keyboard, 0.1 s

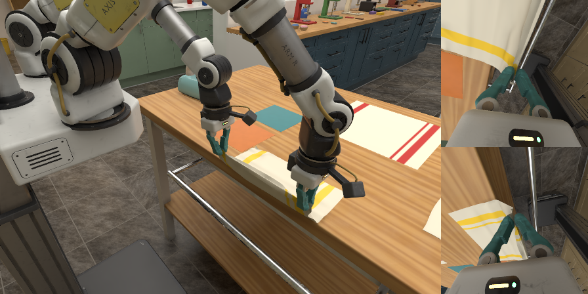R 169 382 392, 0 100 0, -74 1 -68, 2. L 0 379 575, 7 99 -7, -70 0 -72, 2. Camera 1344, 0 54 84, 100 0 0

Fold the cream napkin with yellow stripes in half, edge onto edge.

L> d1 f1 x2
